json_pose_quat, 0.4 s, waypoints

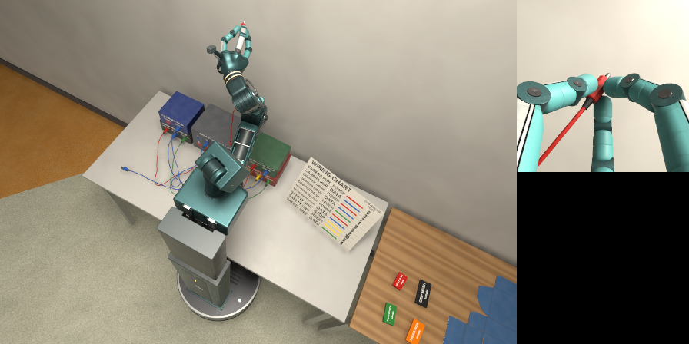R 462 152 1697, 91 24 33, 18 -96 19, 10, tips 0 -15 152, 9 5 150, -13 8 152. Base. Camera -345 -269 2449, 44 16 -88, 47 -88 8
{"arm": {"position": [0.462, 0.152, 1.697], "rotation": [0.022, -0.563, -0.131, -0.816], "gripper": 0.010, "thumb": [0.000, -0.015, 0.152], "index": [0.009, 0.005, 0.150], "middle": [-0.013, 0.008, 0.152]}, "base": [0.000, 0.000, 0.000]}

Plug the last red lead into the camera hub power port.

{"arm": {"position": [0.447, 0.296, 1.656], "rotation": [0.174, -0.569, -0.266, -0.759], "gripper": 0.000, "thumb": [0.000, -0.012, 0.151], "middle": [-0.009, 0.007, 0.150]}}
